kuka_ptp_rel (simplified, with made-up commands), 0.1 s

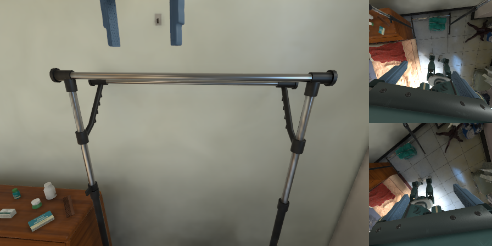R joints 164 22 -138 63 150 -116 26, 387 -229 1444, 0 0 -100, 0 -100 0, 110. L joints 164 22 -138 63 -30 116 -155, 386 229 1444, 0 0 -100, 0 -100 0, 110. Torso joints 453. Camera 115 37 1421, 86 37 -36, 40 -92 0

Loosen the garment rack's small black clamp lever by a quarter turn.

R: PTP_REL {A1 -0.24, A2 -0.20, A3 0.07, A4 -0.58, A5 -0.05, A6 -0.26, A7 -0.17}
L: PTP_REL {A1 -0.18, A2 -0.18, A3 -0.03, A4 -0.49, A5 -0.01, A6 0.20, A7 -0.20}
SET_torso({t1 9.1})
